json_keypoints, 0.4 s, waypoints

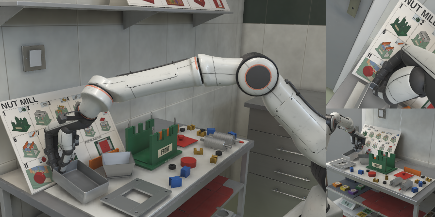R 700 484 77, 5 7 -100, 98 18 7, 0, tips 21 57 177, 33 76 178, 9 76 178, -14 57 91, -30 56 82. Base. Camera -190 907 530, 69 -67 -27, -69 -72 2
{"arm": {"points": [693.2, 475.6, 196.4, 690.0, 482.4, 76.2, 709.6, 485.9, 77.5], "thumb": [21.2, 56.9, 176.6], "index": [32.9, 75.8, 177.7], "middle": [8.8, 75.5, 178.0], "ring": [-13.9, 57.0, 91.0], "little": [-30.1, 55.9, 81.9]}, "base": [0.0, 0.0, 0.000]}

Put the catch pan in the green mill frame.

{"arm": {"points": [696.4, 466.9, 285.3, 690.8, 473.8, 165.2, 710.7, 475.3, 166.0], "thumb": [26.3, 96.1, 158.7], "index": [29.3, 58.8, 169.9], "middle": [7.7, 56.8, 168.1], "ring": [-13.9, 58.0, 85.0], "little": [-29.1, 56.9, 77.9]}, "base": [-0.1, -0.3, 0.000]}
